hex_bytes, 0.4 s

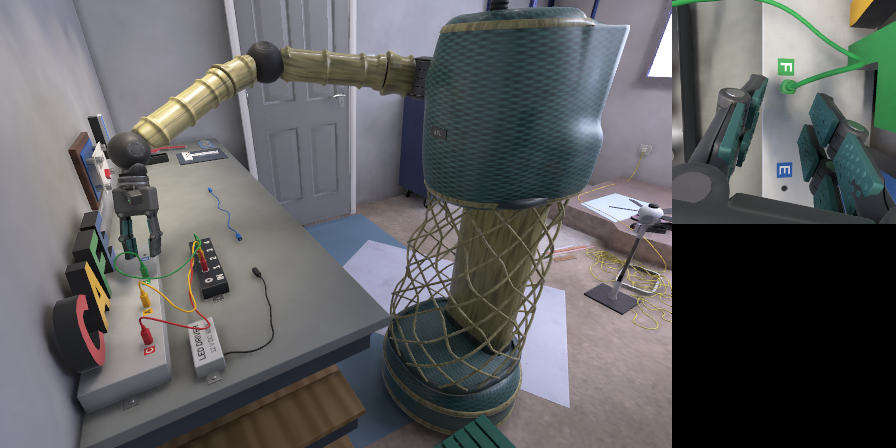R -471 409 679, 4 94 -35, -97 -4 -23, 39. Base. Camera 516, -1 46 89, 100 2 0

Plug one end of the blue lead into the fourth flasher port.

84D7B945A9637A0AE9A6B800800800
